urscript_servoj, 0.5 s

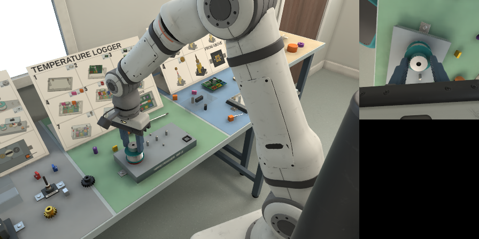R joints -32 21 113 0 46 80, 462 251 88, 1 0 -100, 74 67 0, 42. Torso joints 412. Camera -158 328 644, 75 -28 -60, -36 -93 -1
servoj([-0.5588, 0.3731, 1.9668, -0.0037, 0.7976, 1.4009])
rq_move(159)
set_torso([0.412])

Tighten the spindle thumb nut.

servoj([-0.5600, 0.3752, 1.9637, -0.0067, 0.8020, 0.2776])
